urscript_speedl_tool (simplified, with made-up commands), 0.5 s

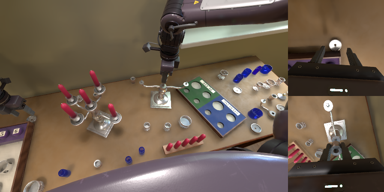R 94 465 412, 0 100 0, 16 0 99, 28. L -582 593 293, 0 100 0, 100 0 9, 63. Base. Camera 1440, 0 83 55, 100 0 0

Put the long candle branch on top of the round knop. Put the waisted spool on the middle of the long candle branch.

right: speedl(in_tool([-0.001, 0.000, 0.092, 0.00, 0.00, 0.00]), a=5)
right: rq_move(208)
left: speedl(in_tool([0.000, 0.000, 0.000, 0.00, 0.00, 0.00]), a=5)
left: rq_move(109)
set_base([0.000, 0.000, 0.000])
